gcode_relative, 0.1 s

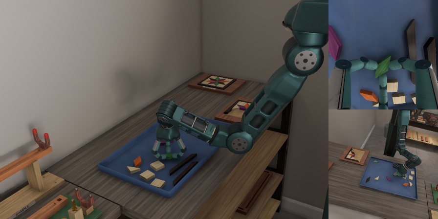R 504 122 15, 0 0 -100, -61 79 0, 30, tips 0 -24 136, 20 12 136, -20 12 136. Base. Camera -191 1090 791, 53 -73 -43, -82 -57 -5

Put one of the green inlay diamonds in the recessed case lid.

G91 G1 X3.9 Y-8.0 Z7.7 A0.5 B0.2 C-0.5 S26.5
